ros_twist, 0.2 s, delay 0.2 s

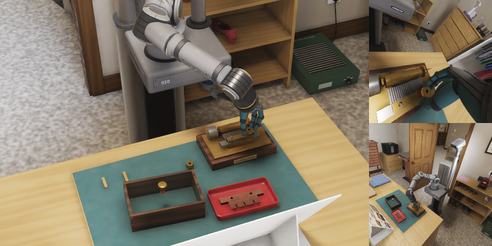R 521 92 97, 9 -14 -99, -46 87 -17, 29, tips 12 19 104, 20 60 105, 5 61 105. Base. Camera 1693 -472 1221, -73 23 -65, 33 94 -3

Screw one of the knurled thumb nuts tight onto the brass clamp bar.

twist: {linear: {x: 0.000, y: 0.000, z: 0.000}, angular: {x: 0.02, y: 0.03, z: 1.41}}
gripper: {position: 0.019}
thumb: {thumb_x: 0.000, thumb_y: 0.020, thumb_z: 0.000}
index: {index_x: 0.000, index_y: -0.018, index_z: 0.000}
middle: {middle_x: 0.000, middle_y: -0.024, middle_z: 0.000}
cmd_vel: {linear: {x: 0.000, y: 0.000}, angular: {z: 0.00}}
